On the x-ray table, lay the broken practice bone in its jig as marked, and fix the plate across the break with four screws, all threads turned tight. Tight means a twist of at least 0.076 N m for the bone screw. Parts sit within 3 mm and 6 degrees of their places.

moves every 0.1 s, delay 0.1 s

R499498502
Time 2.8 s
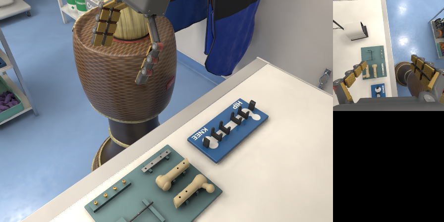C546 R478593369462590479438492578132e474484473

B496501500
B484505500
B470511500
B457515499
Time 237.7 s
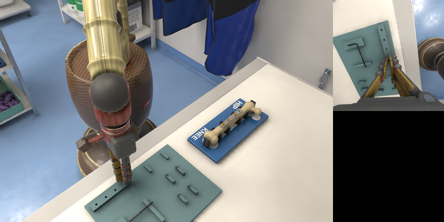C546 R475674355502600491448509585007e454561455

hold
R499498501500500500510
R499498501500500500508
hold
hold
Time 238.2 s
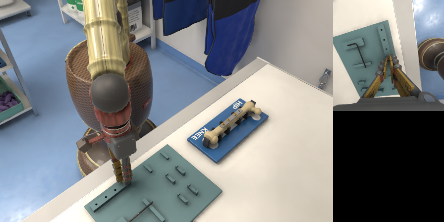C546 R474675355502600491448508585011e454561455

hold
hold
hold
hold
hold
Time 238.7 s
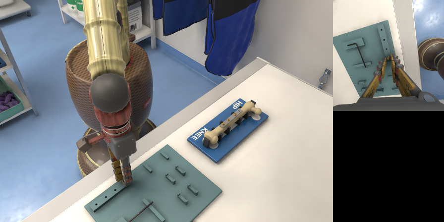C546 R474675355502600491448508585015e454561455

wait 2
R500496502
R500492502
R503485503498500499500
R507479506497500499500
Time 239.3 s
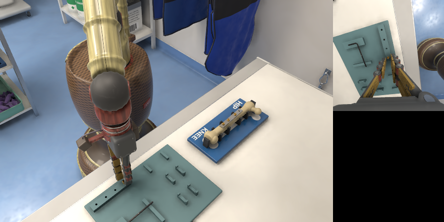C546 R475672355503600491448509585015e454559456

R517472513493499499500
R527469519490498497500
R538470527487497495500
R545474531486497494500
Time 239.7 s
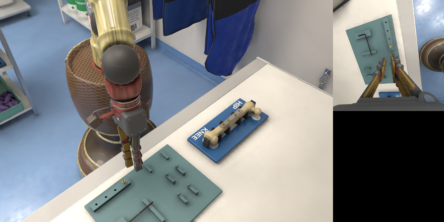C546 R486661362507597477446523581015e455551471

R550480534488496494500
R553485535492495494500
R553489535496495495500
R553491536500495496500
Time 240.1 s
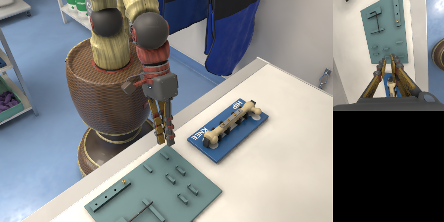C546 R508654376516592465444538574015e456547487

R553493537502495497500
R554496538504494498500
R554499538507494500500
R554502537510495503500
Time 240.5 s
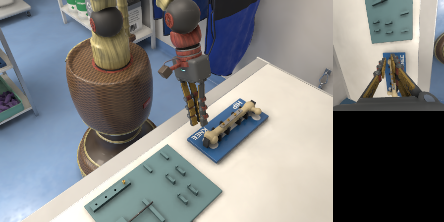C546 R531653391520593470439535571015e461546491

R552508536514495508500
R549512535517495511500
R541518530516496512500
R532521524514497511500
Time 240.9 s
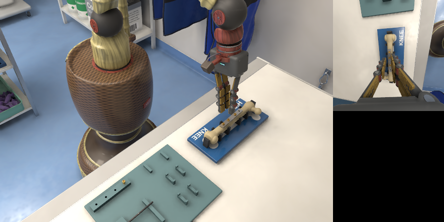C546 R551658405507599491431511572015e477552482

R519519516509498507500
R509513508505499503500
R501505504
R500500501501500500500
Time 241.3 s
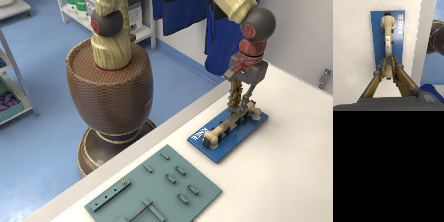C546 R557664410499600500430499571015e485557477

hold
hold
hold
hold
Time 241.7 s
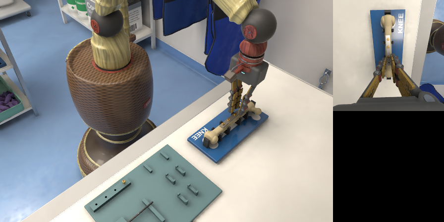C546 R557664410499600500430499571015e485557477

R498499500
hold
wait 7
R499499501
R499500501
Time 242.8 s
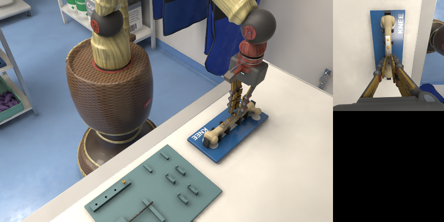C546 R557665409499600500430499571015e485557477

R499502501
R499502501
R499502501499500500500
hold
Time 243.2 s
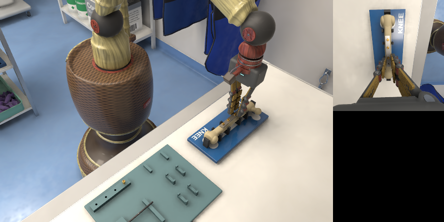C546 R557666410499600500430499571015e485557477

R499499501
hold
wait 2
R499499500500499500500
hold
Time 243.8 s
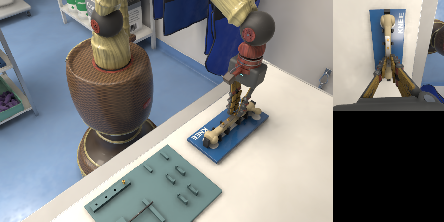C546 R557666410499600500429500571015e485557477

R499499501500500500485
R499499501
hold
hold
hold
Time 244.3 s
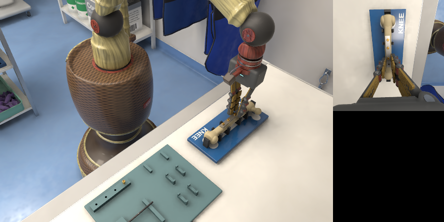C546 R557667410499600500429499571015e485557477

hold
hold
hold
hold
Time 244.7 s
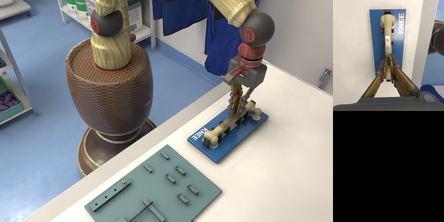C546 R557667410499600500429499571007e485557477

hold
R499498501500498500500
R499498501500486500500
R498498502500473500500
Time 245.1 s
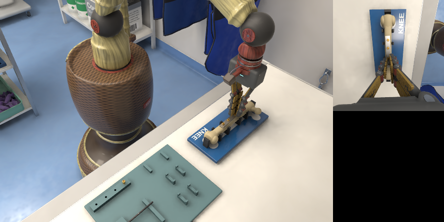C546 R557667410499600500429499570006e485557477

R497498502500467500500
R497498502500466500500
R497498501500466501500
R497498501500466501500
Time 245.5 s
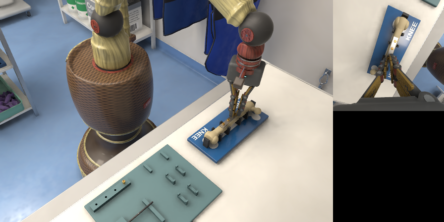C546 R556667410499600500404499527006e485557477

R497498501500466500500
R497498501500468500510
R498498501500480500508
hold
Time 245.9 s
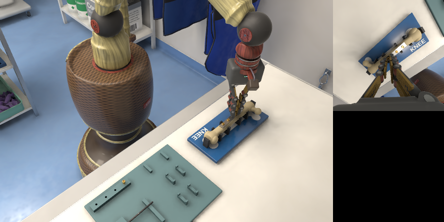C546 R555667410499600500402499481006e484557477

hold
hold
hold
hold
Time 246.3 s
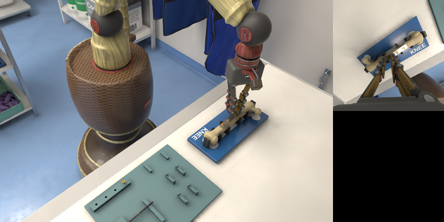C546 R555667410499600500402499479014e484557477

hold
R499495501
R498492500500500500503
R493487496498502498500
R485483490495506495500
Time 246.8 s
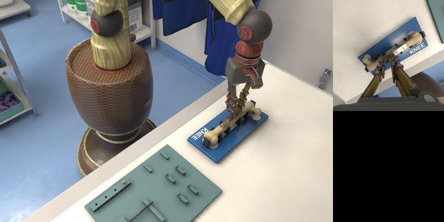C546 R554664409500600499402500480014e483556478

R472481481490512489500
R460482473487517485500
R451485466486521485500
R447489462487523486500
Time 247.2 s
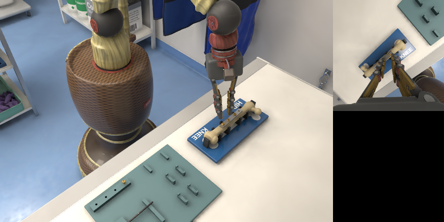C546 R539657399516597480401517501017e467548487

R445495460491524489500
R444497461496524492500
R444499461499524495500
R443500461501524497500
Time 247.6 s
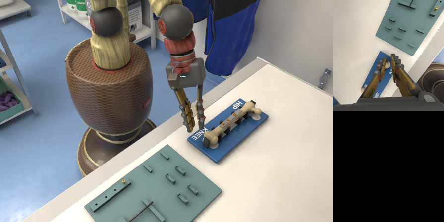C546 R516656382520592467410531532017e457547489

R443503461504524499500
R443504462508524500500
R444508463514523502500
R445511465519522504500
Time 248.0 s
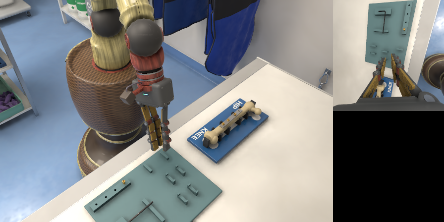C546 R493658366510596473427526563017e455550476

R451517469520520505500
R460520475518517505500
R473517484513511504500
R485512492507506503500
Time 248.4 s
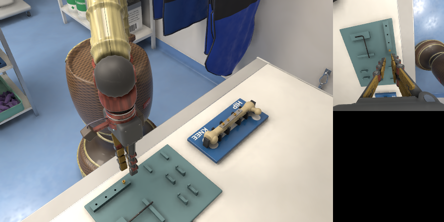C546 R476666355501600498444503583017e455560454

R494505499503503501500
hold
hold
hold
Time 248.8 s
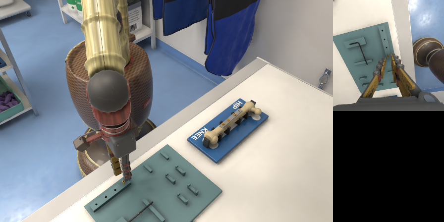C546 R474668354500600501446500584017e455562452

hold
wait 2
R500498502
hold
hold
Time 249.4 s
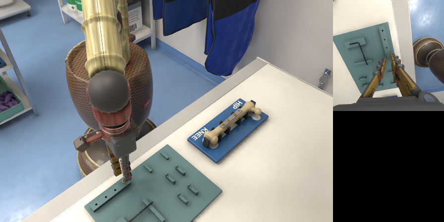C546 R474668354500600500446500584017e455562452

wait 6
R500500501
R500502501500501500500
R500505501500503500500
R500507501500503500500
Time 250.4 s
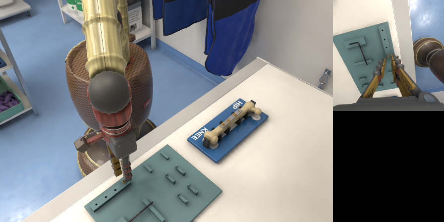C546 R475669354500600501447500585017e455563451

R499509501500503500500
R499509501
R499507501499501500500
R500504501
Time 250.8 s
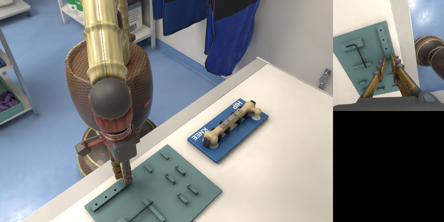C546 R475673354500600501450499587017e455564450

R500501501
R500500501
hold
R500499501500501500483
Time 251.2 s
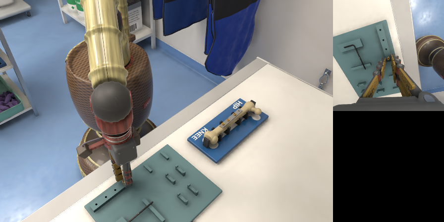C546 R475675354500600500450500587017e456564450

hold
R500498501500500500500
hold
hold
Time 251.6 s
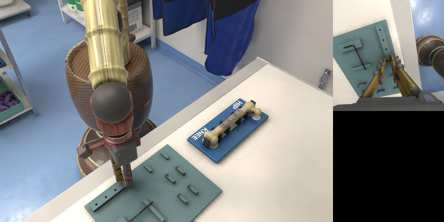C546 R475675354500600500451500587016e456564449

hold
hold
hold
hold
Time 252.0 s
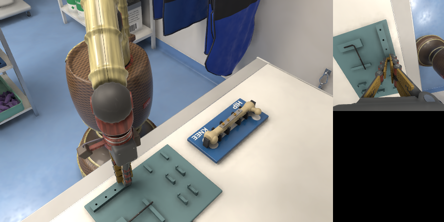C546 R475675354500600500451500587007e456564449

hold
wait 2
R499495502
R499492502
R501485503499499500500
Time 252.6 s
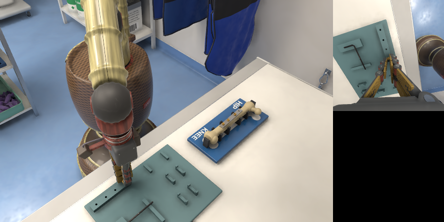C546 R475675354500600500451500587007e456564450

R505478505497499499500
R514471511493497498500
R524468518489495497500
R536469526484492496500
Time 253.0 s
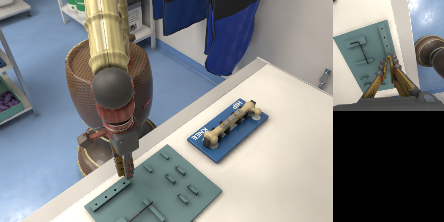C546 R479665357502600493448507585007e456557461

R544473532481490495500
R550479536483489494500
R552484537486488495500
R553488537492487496500
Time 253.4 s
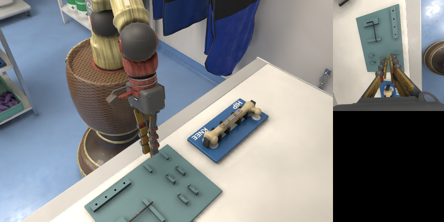C546 R498655370511594469438531572007e456547484

R553491538497487498500
R554493539499487499500
R554495540501486500500
R554497540503486501500
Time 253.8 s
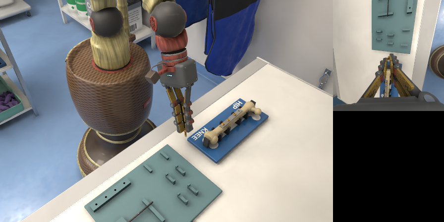C546 R521652386519592466426536557007e458546492

R554499540506486504500
R554502540511486508500
R552505539514486511500
R548509536516488513500
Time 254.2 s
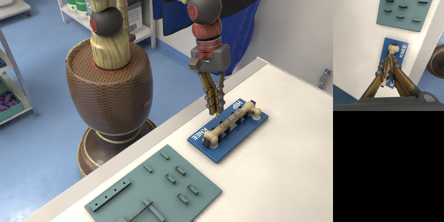C546 R544652402516597480414524544007e469548488

R541512532515490513500
R529514523511492510500
R517513515507495506500
R506508507504498503500
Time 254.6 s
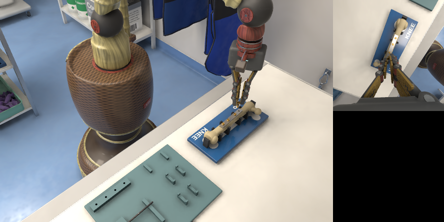C546 R559658413501600498406501534007e484555481

R501504502
hold
hold
R499499500
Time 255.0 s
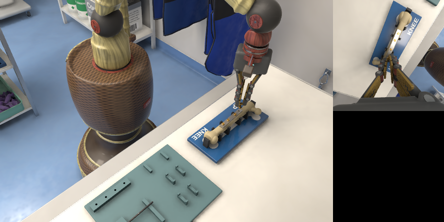C546 R560660414499600500406499534007e485556480

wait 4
R498498500
hold
hold
hold
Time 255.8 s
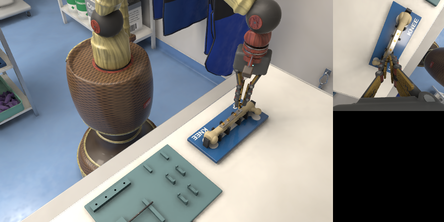C546 R560660414499600500406499534007e485556479

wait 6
R499500500
R500501500
R500502500
R500502500
R500503501
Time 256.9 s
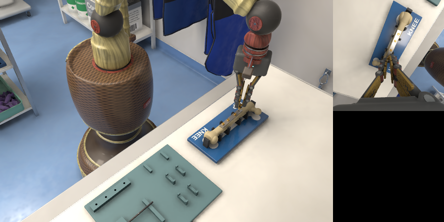C546 R560661414499600501406499534007e486556479

R499503501
R499502500
R499501500
hold
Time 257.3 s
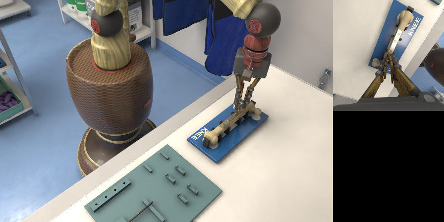C546 R560663414499600500406499534007e486557479

R499500501499500499500
hold
R500498501499500498500
R500498500499500497500
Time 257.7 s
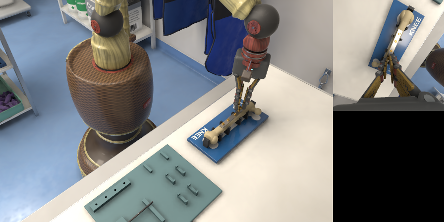C546 R560664414500600500406500534007e485556479

R500498500499500497500
R499498500499500498500
R499499500499500498500
hold
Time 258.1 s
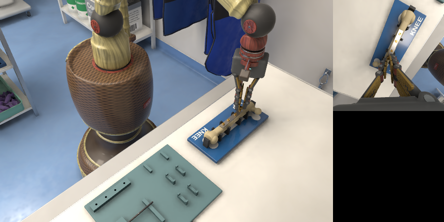C546 R561664414504600498406504534007e484555480

R500498500
hold
hold
hold
